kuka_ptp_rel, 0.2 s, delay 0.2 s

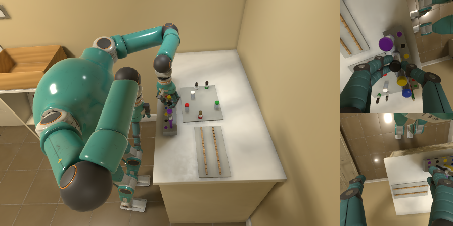R joints 115 72 -66 137 120 -90 3, 278 -142 1079, 0 0 -100, 0 100 0, 126, tips 0 -75 146, 12 74 147, -12 74 147. L joints 92 53 -63 128 92 -97 78, 344 100 965, 3 3 -100, -96 29 -2, 15, tips 0 16 145, 12 -14 146, -12 -16 146. Torso joints 461. Base. Camera 468 -575 1670, -12 65 -75, 99 10 -7

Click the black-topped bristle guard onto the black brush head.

L: GRIP(22.3)
L: SET_thumb({thumb_x 0.0, thumb_y 3.5, thumb_z 0.5})
L: SET_index({index_x 0.0, index_y -3.1, index_z 0.2})
L: SET_middle({middle_x 0.0, middle_y -3.5, middle_z 0.1})
